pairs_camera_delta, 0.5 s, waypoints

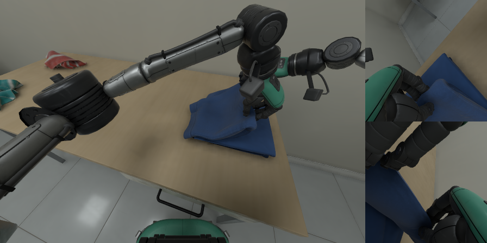R 245 -139 465, -5 19 98, -93 -37 3, 3, tips 14 42 122, 16 61 126, 3 58 126, -12 52 121, -28 54 110. L 193 -24 360, -10 40 91, -94 -35 5, 0, tips 16 -45 122, 22 -62 126, 3 -59 126, -13 -55 122, -28 -54 109. Base. Head 0 35. Camera 1196, 0 -66 -75

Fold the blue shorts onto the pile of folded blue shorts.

R: position x=+2 y=+0 z=+0 rotation rx=+0.2 ry=+0.0 rz=+0.1 grip=-3 thumb thumb_x=+5 thumb_y=+29 thumb_z=-15 index index_x=+3 index_y=-22 index_z=-9 middle middle_x=+1 middle_y=-11 middle_z=-5 ring ring_x=+0 ring_y=+0 ring_z=+1 little little_x=+0 little_y=+0 little_z=+0 | L: position x=+1 y=+2 z=+0 rotation rx=-0.1 ry=-0.2 rz=+0.3 thumb thumb_x=+3 thumb_y=-26 thumb_z=-14 index index_x=-2 index_y=+22 index_z=-9 middle middle_x=+2 middle_y=+11 middle_z=-5 ring ring_x=+0 ring_y=+2 ring_z=-1 little little_x=+0 little_y=+0 little_z=+0 | base forward=+0 left=+0 turn_left=+0.0
